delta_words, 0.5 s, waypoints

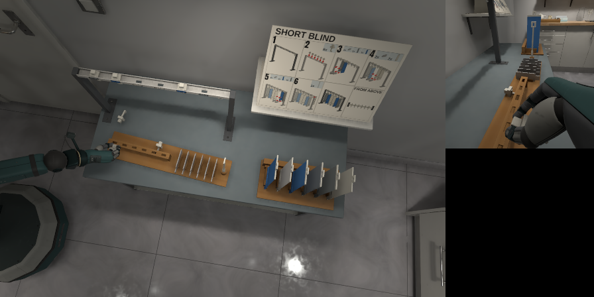R -429 1210 349, 20 76 62, 94 4 -35, 6, tips 15 31 124, 16 58 125, 7 44 69. Base. Camera 1316, 1 96 27, 100 -1 0

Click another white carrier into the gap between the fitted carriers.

R right 0 close 6t500503499i500497499m500500500 B500500474
